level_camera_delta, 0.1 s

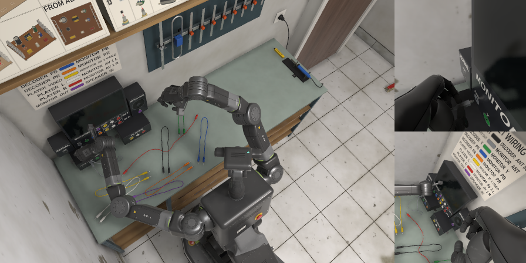R -45 1077 641, 0 100 0, -91 0 42, 8, tips 18 31 106, 18 64 108, 7 43 74, -10 40 66, -22 39 60. L -502 1469 603, -29 87 41, 81 0 59, 1, tips 18 -35 106, 19 -56 108, 6 -45 63, -10 -43 56, -22 -41 51. Base. Camera 1604, 6 89 45, 100 -6 0

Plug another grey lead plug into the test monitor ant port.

R500500500500500500501t500500500i500500500m500500500r500500500l500500500 L497501504500499500499t500496498i501505498m500500500r500500500l500500500 B500500500
